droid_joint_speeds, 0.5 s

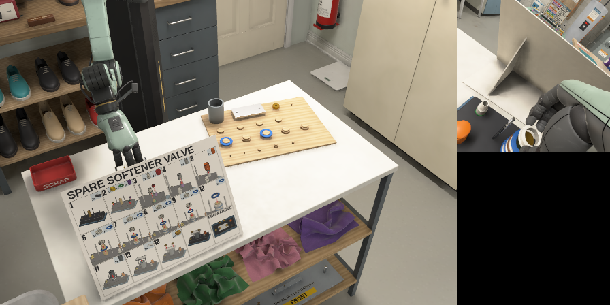R joints -24 27 99 9 -90 -13, 636 306 143, 0 0 -100, 77 64 0, 31, tips 20 31 148, 31 81 149, 8 82 149, -13 49 74. Torso joints 631. Base. Camera 1536 791 1042, -73 -16 -66, -20 98 -1

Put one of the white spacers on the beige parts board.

[-0.14, 0.00, 0.29, 0.02, -0.29, 0.02, 0.85, -0.002, -0.010, 0.004, 0.000, 0.005, 0.003, 0.000, 0.006, 0.004, 0.000, 0.004, -0.011, 0.000, 0.000, 0.000, 0.000]
